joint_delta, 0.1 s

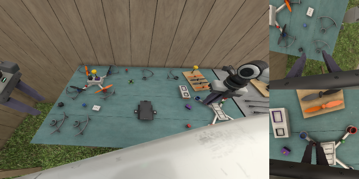R joints 94 101 -112 111 83 -74 38, 298 -511 25, 1 0 -100, -45 -89 0, 13. L joints 93 71 -86 111 94 -96 -44, 410 350 161, 0 0 -100, -100 -10 0, 60. Torso joints 354. Base. Camera 142 -17 514, 58 -14 -80, -23 -97 0

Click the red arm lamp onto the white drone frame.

R499500501499500501500513 L501499500500500499500500 B500500500
